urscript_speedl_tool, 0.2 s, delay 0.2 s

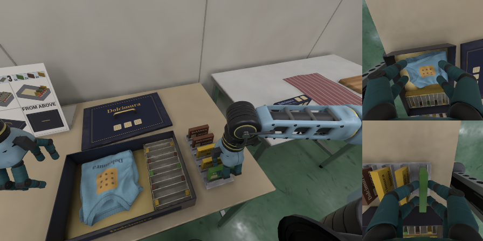R 136 467 235, 0 100 0, 29 0 -96, 10, tips 18 -12 131, 19 15 131, -19 14 131, -19 -13 131. L -355 363 175, 0 100 0, -13 0 99, 59, tips 18 38 131, 19 -38 131, -19 -38 131, -19 38 131. Base. Head -17 46. Camera 554, 0 72 69, 100 0 0

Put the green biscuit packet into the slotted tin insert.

speedl(in_tool([-0.035, -0.009, -0.105, 0.00, 0.00, 0.00]), a=5) # right
rq_move(255) # right
set_thumb([0.000, 0.000, 0.000]) # right
set_index([0.000, 0.000, 0.000]) # right
set_middle([0.000, 0.000, 0.000]) # right
set_ring([0.000, 0.000, 0.000]) # right
speedl(in_tool([0.000, 0.000, 0.000, 0.00, 0.00, 0.00]), a=5) # left
rq_move(119) # left
set_thumb([0.000, 0.000, 0.000]) # left
set_index([0.000, 0.000, 0.000]) # left
set_middle([0.000, 0.000, 0.000]) # left
set_ring([0.000, 0.000, 0.000]) # left
set_base([0.000, 0.000, 0.00])
set_head([0.00, 0.00])
